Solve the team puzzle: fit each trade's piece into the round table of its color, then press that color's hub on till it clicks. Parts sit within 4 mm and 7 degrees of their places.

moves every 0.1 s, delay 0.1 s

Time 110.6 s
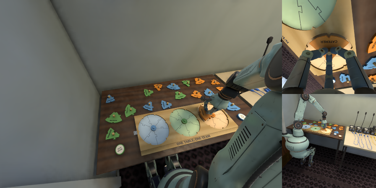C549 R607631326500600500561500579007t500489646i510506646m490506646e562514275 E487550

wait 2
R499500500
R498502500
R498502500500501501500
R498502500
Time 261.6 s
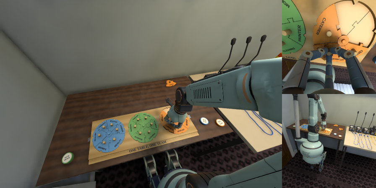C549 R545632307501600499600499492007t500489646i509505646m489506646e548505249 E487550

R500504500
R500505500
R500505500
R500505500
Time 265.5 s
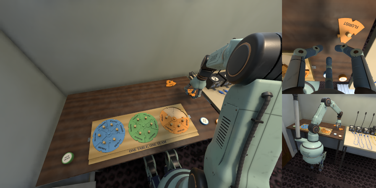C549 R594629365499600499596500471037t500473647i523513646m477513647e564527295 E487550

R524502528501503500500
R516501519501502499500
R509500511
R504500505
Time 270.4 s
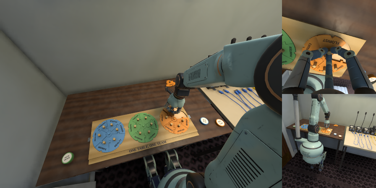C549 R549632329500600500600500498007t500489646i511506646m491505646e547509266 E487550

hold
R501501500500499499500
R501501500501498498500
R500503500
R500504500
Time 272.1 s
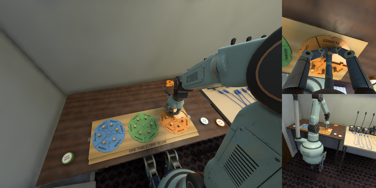C549 R549635329501600501600499499009t500488646i512507647m490506647e547510268 E487550

hold
Rm498501500
hold
Rt500499500
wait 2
R500496500t500489500i510505500m490506500
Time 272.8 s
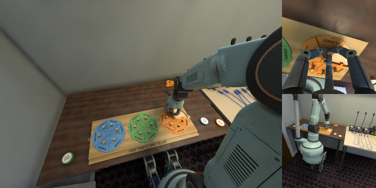C549 R549635329501600501600499499016t500484646i514508647m486508647e547510268 E487550

R500491500
R500485500
R500482501500499500500
R501485506500497500500i501501500
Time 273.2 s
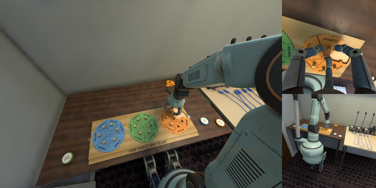C549 R549631329501600501600499499037t500474646i523513647m477513647e547509265 E487550

R503490514499495500500
R505496527499491500500
R507500538500487500500
R508502545500485500500
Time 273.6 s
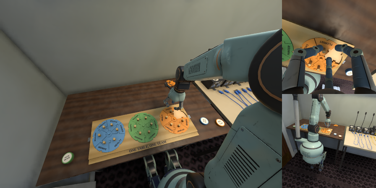C549 R551627337501600501599499510038t500473646i523513647m476514647e547510267 E487550

R509503548500483500500
R510503549500483500500
R509502549500483500500
R509502550500482500500
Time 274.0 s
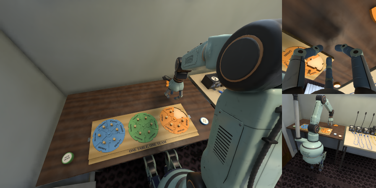C549 R555628358501600500594499535038t500473646i523513647m476514647e549517283 E487550

R509503550501483500500
R510503550501483500500
R509502549500483500500
R509502549500483500500
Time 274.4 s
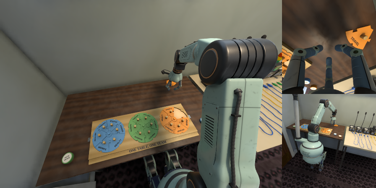C549 R559629380501600500581500558038t500473646i523513647m476514647e551529299 E487550

R509502547501484501500
R508502544501485501500
R507501537501487500500
R505501526501491500500
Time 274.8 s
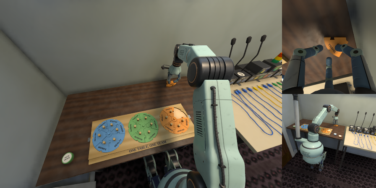C549 R562630399500600499566501575038t500473646i523513647m476514647e554547314 E487550

R503500515501495500500
R501500507
hold
hold
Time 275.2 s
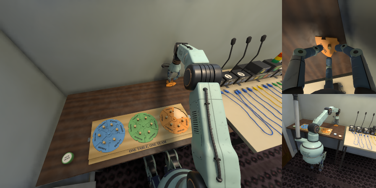C549 R563630405500600499560501580038t500473646i523513647m476514647e556557320 E487550

hold
R500502500t500504500i496497500m504497500
R501505501
R501509501t500504500i495498500m504497500
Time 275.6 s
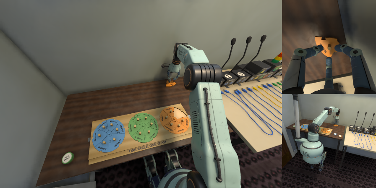C549 R563631405500600500561501580034t500475646i522512647m478513647e556557320 E487550

R501511501t500504501i495498500m505498500
R500512500t500504501i495498500m505498500
R500511500t500504500i495497500m505498500
R500508500t500506500i495497500m505497500
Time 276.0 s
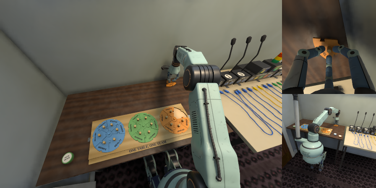C549 R564635406500600500561501580023t500480647i516510647m483510647e556558321 E487550

R500505500t500506500i495497500m505497500
R500503500t500505500i495497500m505497500
Rt500506500i495497500m505497500
Rt500504500i499499500m505497500
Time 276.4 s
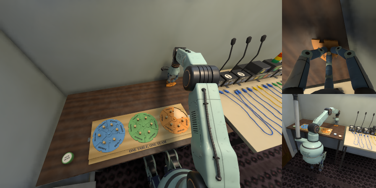C549 R564637406500600500561500580011t500486647i511507647m488507647e556559321 E487550

Rt500506497i492495495m507495495
Rt500511493i485491490m515491490
Rt500514491i481489487m517490487
R500499500t500511494i486492491m514492491
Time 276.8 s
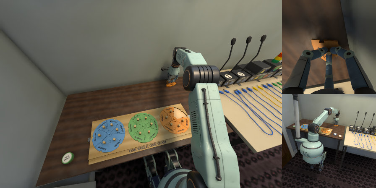C549 R564637406500600500561501580008t500488647i510506647m490506647e556559321 E487550

R500494500
R500487500
R500478500
R500471499500499500500
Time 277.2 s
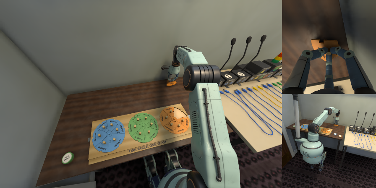C549 R564634406500600500561501580007t500488646i510506646m490506646e556558321 E487550

R500474494500496500500
R499482487500491500500
R499491476500483500500
R499497466500476500500
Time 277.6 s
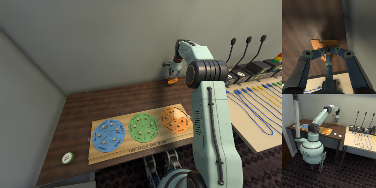C549 R563624402500600500552500585007t500488646i510506646m490506646e555552317 E487550

R499499458500471500500t500512494i485491491m514491491
R499500454500469500500t500513493i483490489m516490489
R499500454499469499500t500515492i481489487m518489488
R499500455499469499500m519489487
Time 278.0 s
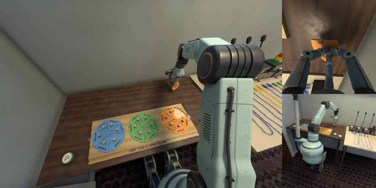C549 R563624383500600501511499599007t500488646i510506646m490506646e554534304 E487550

R498500455499469500500
R499499453499468500500
R499499454499468500500
R499500454499468500500
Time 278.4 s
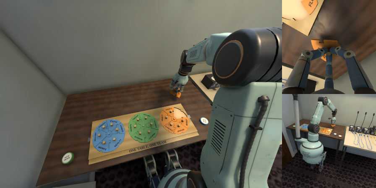C549 R562624364500600500465500594007t500488646i510506646m490506646e552521290 E487550

R499500455499468500500
R499499455500469500500
R499499455500469500500
R499500456499469499500
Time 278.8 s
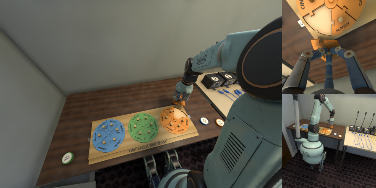C549 R562624343500600501426499567007t500488646i510506646m490506646e550513275 E487550

R499500461499473499500
R499500467499477500500
R499503477499484500500
R500508486499490500500
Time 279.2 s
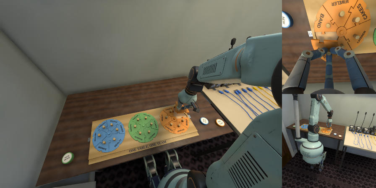C549 R562624328500600500406500534007t500488646i510506646m490506646e548508262 E487550

R500513494
R500516499
R500514500
R500510500500500500500
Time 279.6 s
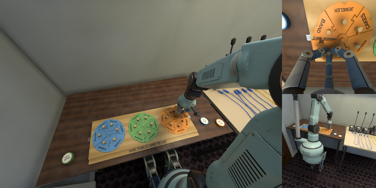C549 R562630325500600500404500529007t500488646i510506646m490506646e548508262 E487550

R500505500
hold
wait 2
R500501501500501499500
R500502501500502499500
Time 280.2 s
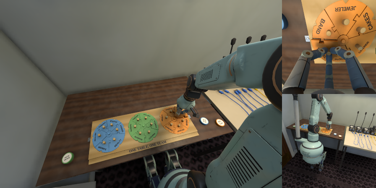C549 R562632325500600500404500529007t500488646i510506646m490506646e549509264 E487550

R500503500
R500504500
R500505500
R500505500
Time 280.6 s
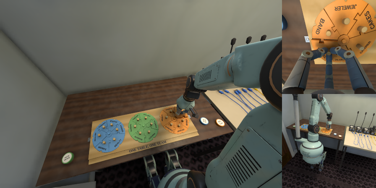C549 R562633325501600500405501530007t500488646i510506646m490506646e549509266 E487550

R500505500
R500505500
hold
hold
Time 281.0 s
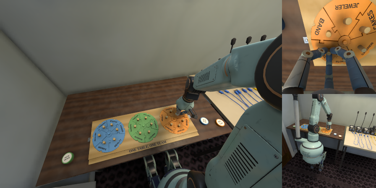C549 R562635325501600500405501530007t500488646i510506646m490506646e549510267 E487550

Rt500512494i486491491m514491491
Rt500504498i495497497m505497497
Rt500499500i501501500m499501500
Rt500497500i503502500m497502500
Rt500497500
hold
Ri501501500
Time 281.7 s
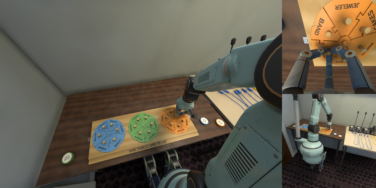C549 R562635325501600500405501530015t500484646i513508646m487508646e549510267 E487550

Ri501501500m499500500
Ri501500500
Ri501500500m499500500
hold
R500499500t500494500i506503500m494503500
R500496500t500482500i516509500m484509500
R500492500t500473500i524514500m476514500
R500486500
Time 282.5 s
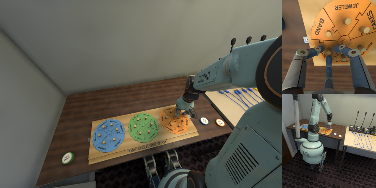C549 R562634325501600500405501530037t500473647i522513646m478513646e549510267 E487550

R501482500i512507500
R506484499499501500500
R513490497499502500500
R525496495500504500500
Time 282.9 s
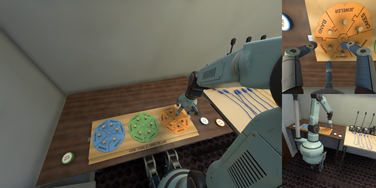C549 R563628325501600499405501531072t500456647i538522647m462522646e548508262 E487550

R537500492500506500500
R544502490500507500500
R547503489500507500500
R548503489500507499500
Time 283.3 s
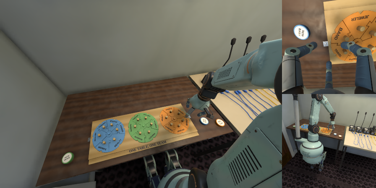C549 R579628321500600499408500540072t500456647i538522647m461522646e550508263 E487550

R548502490500507499500
R548502490500508499500
R548503489500508499500
R548503489500507499500
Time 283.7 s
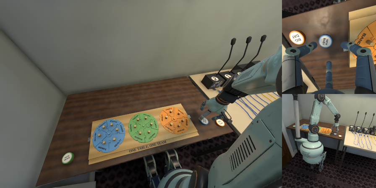C549 R600629317500600500413500549072t500456647i538522647m461522646e555510267 E487550

R546503490500507499500
R542502491500507499500
R534502492500505499500
R524501495500504499500
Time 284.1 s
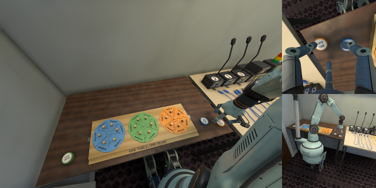C549 R619630313500600500419500558072t500456647i538522647m461522646e564512271 E487550

R513501497
R506500499
R502500500500500500500
R500500500
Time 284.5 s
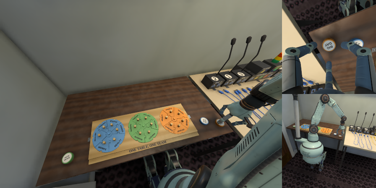C549 R625630312500600500420500560072t500456647i538522647m461522646e568514273 E487550

hold
Rt500505500i496497500m504498500
R500503500
R500507500t500505500i496498500m504498500
R500512500t500505500i496498500m504498500
